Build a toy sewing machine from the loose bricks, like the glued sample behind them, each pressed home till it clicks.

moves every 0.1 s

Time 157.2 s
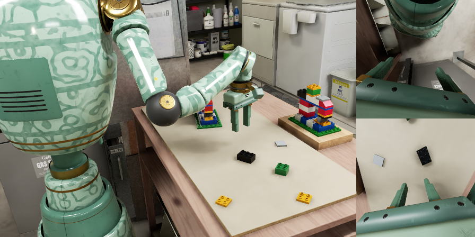C524 R540621484501600500423500437044e481582447 L394654546500600500400500509110e338602500

R505520457499489500500e480510505
R504520464499488499500e485508504
R502518474500489499500e489506504
R500511486500494500500e494503503
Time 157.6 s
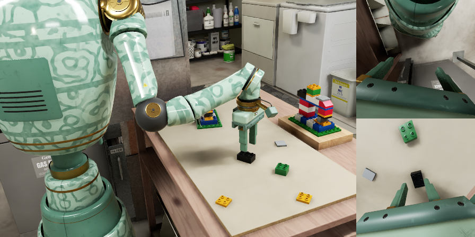C524 R543629469501600500435500424044e474585449 L394654546500600500400500509110e338602500

R500504496499498500500
hold
hold
R499511500
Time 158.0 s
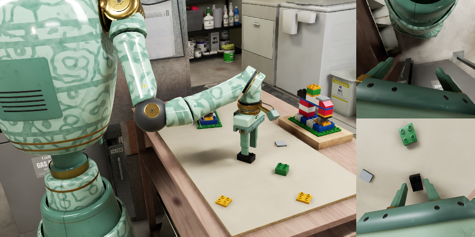C524 R543630468501600499436500423044e474585449 L394654546500600500400500509110e338601500

R499522500
R499518500
R500508500500500500500
hold
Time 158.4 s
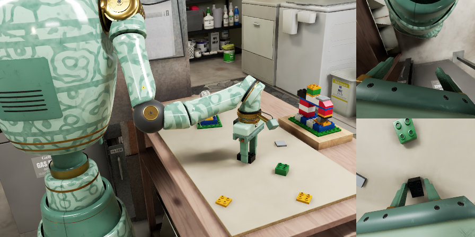C524 R543637468501600499436500423044e472588452 L394654546500600500400500509110e338601500

hold
R500499500500500500479
hold
hold
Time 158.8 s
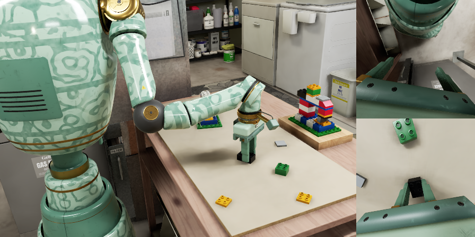C524 R543637468501600499436500423031e472588452 L394654546500600500400500509110e338601500

hold
hold
R499500500500500500490
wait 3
R500490502500502500500
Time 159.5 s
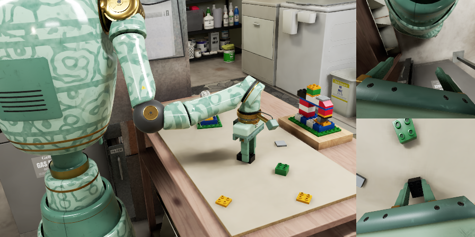C524 R542637468500600499436500423030e472588452 L394654546500600500400500509110e338601500

R499481506500504500500e503498497
R495476518500506500500e505498498
R492474532500509500500e508496497
R490476540500510501500e513494497
